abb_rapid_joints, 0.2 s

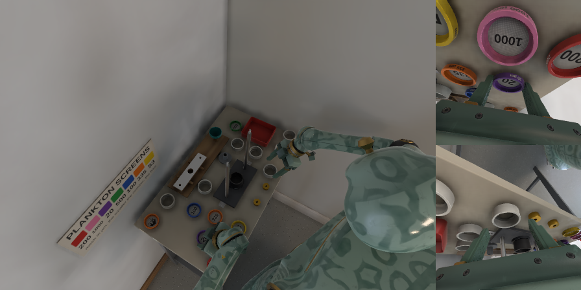R joints 29 47 -47 100 84 -64 -17, 447 -196 52, 21 49 -85, -91 40 0, 74. L joints 21 34 -64 114 30 -108 125, 373 185 17, 48 22 -85, -41 91 0, 56. Torso joints 346. Base. Camera 116 291 1051, 46 -30 -83, -57 -82 -1
T_ROB_R: MoveAbsJ [29.3,47.3,-47.3,99.9,83.7,-64.4,-16.8], vmax, fine, tool0;
T_ROB_R: g_MoveTo 74.0;
T_ROB_L: MoveAbsJ [21.1,34.2,-64.2,114.4,30.3,-108.4,124.9], vmax, fine, tool0;
T_ROB_L: g_MoveTo 56.5;
Set_torso [345.7];
Set_base [0.0,0.0,0.0];

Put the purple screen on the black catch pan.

T_ROB_L: MoveAbsJ [20.9,33.6,-63.1,116.2,31.8,-111.3,124.7], vmax, fine, tool0;
T_ROB_L: g_MoveTo 51.5;
Set_base [-0.1,0.1,0.0];
